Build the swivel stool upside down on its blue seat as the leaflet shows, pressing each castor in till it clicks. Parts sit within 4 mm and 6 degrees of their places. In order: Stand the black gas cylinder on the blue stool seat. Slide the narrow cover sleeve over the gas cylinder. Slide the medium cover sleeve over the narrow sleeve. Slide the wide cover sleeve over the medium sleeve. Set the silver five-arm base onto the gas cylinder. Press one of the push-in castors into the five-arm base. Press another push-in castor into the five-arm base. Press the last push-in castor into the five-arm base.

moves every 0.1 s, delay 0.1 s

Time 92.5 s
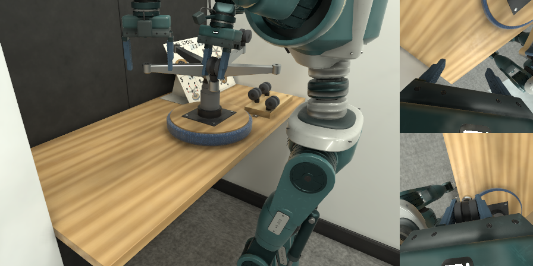C527 R509563456485598484418497558042e531517538 L467555443500600499600500499093e471489369

R500516497
R500515497
R500515498
hold
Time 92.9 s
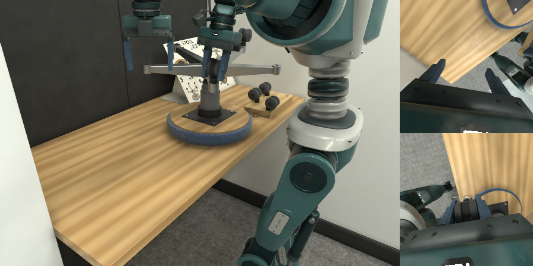C527 R509563455485598486419496558042e530517536 L468556443500600499600500499093e471489369

hold
hold
R500510499
R500505501498500499500
R500498504497500499500
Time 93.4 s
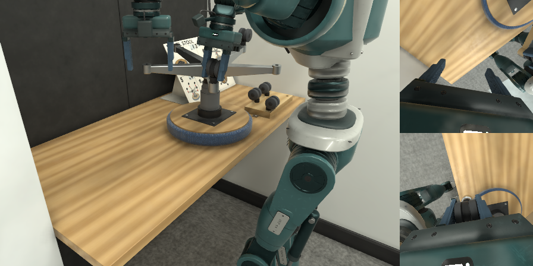C527 R509563455486598486419496558042e530517536 L467556443500600499600500499093e471490369

R501491506496500500500
R500489507495500500500
R500490505496500499500
R500492502
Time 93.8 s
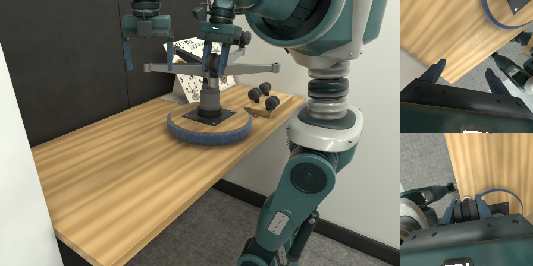C527 R509560458486597479419500558042e533517541 L467556443500600499600500499093e471490369

R501494499
R501496499
hold
hold
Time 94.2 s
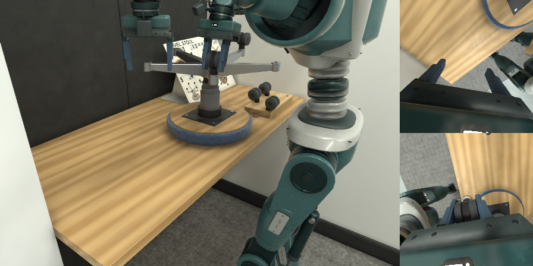C527 R509558458486596477418502558042e534518543 L467556443500600499600500499093e471489369

R500500499
R500503499502500500521
R501503499
hold
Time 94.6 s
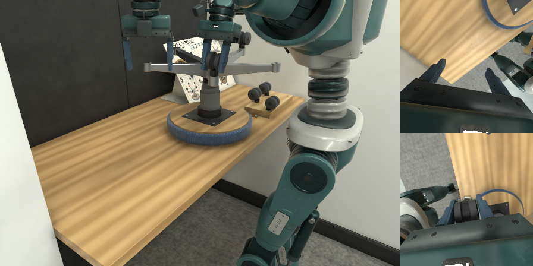C527 R509559458486596478418501558049e534518542 L467555443500600499600500499093e471489369

hold
hold
hold
hold
R500496501
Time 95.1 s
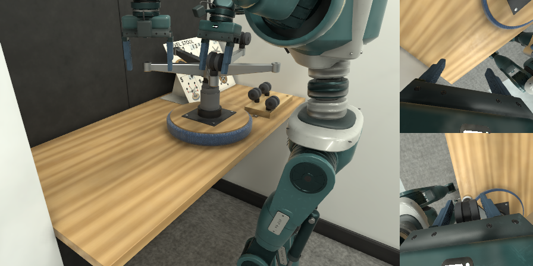C527 R509559458486597479418501558063e533517542 L467556443500600499600500499093e471489369

R501490502
R503480505
R505471507
R507467510500501499500
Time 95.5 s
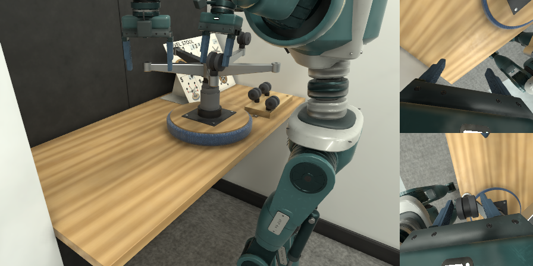C527 R510552460486597479418501558063e534515543 L467556443500600499600500499093e471489369

R509467515499503497500
R514475524498508493500
R519486533497514489500e523496527
R523497542496519485500e534503534
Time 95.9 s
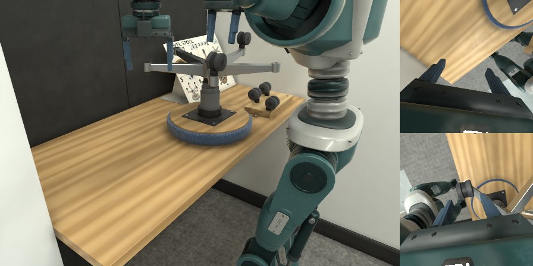C527 R515540468491597478424508565063e537509548 L467556443500600499600500499093e471489369

R526505549495522481500
R528509551495523480500
R529509551495522481500
R529508550495520484500
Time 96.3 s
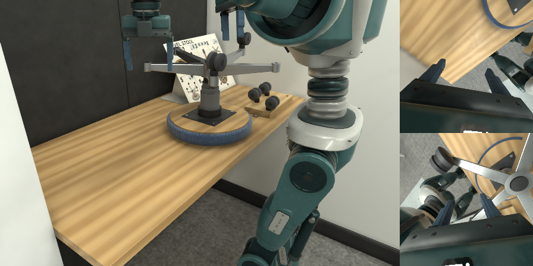C527 R525541487507596472450528582063e556513564 L467556443500600499600500499093e471489369

R530508550495518488500
R533508550495514493500
R534508549496511498500
R534508549496509501500
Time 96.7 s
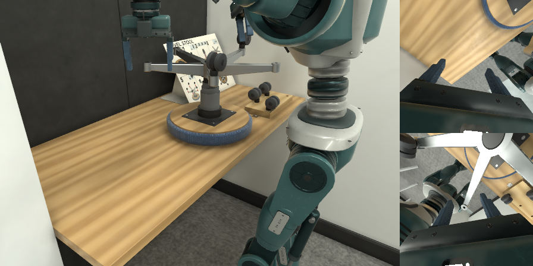C527 R540545512514591460482542589063e587516575 L467556443500600499600500499093e470489369

R535508549496508502500
R535508549496508502500
R534508549496508502500
R532511548497508501500
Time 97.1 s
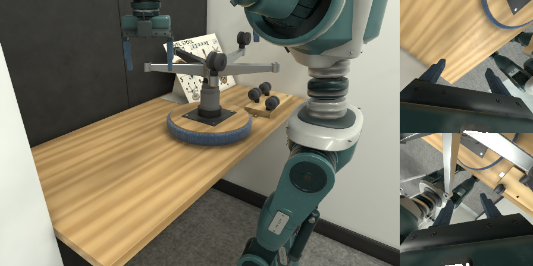C527 R555548534505588452492548587063e622511572 L467556443500600499600500499093e471489369

R530516547499509499500
R525524545503510496500e520493488
R519534544506511493500
R513542543509512490500
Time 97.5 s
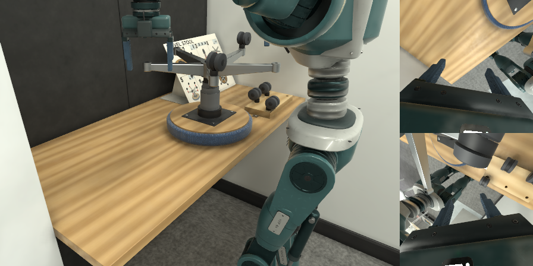C527 R567557554500588452506547588063e639504563 L467556443500600499600500499093e471489369

R510548541511513487500
R508551540512514486500
R508551540512514486500
R508551540512514487500
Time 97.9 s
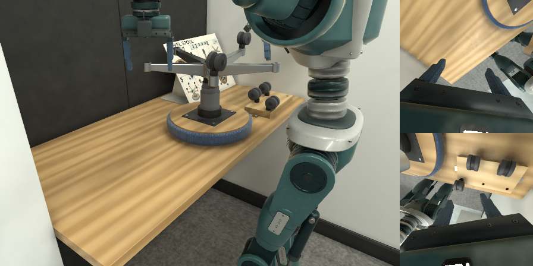C527 R572578573509593465532530590063e636507566 L467556443500600499600500499093e471489369

R508550540512513487500
R508545536511512488500
R506538530509510490500
R503527521507507493500
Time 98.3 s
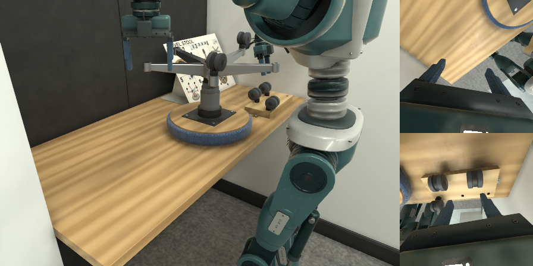C527 R576598590521595477553508584063e626515570 L467556443500600499600500499093e471489369

R501516512505504496500
R500507505503502498500
R499503501
hold
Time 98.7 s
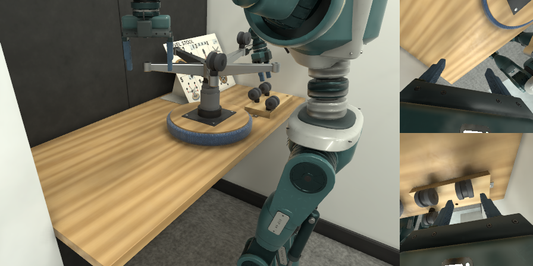C527 R577604594526595481558501582063e621520571 L467556443500600499600500499093e471489369

R499500500
R500500500
R501504499
R502510498
R504517496
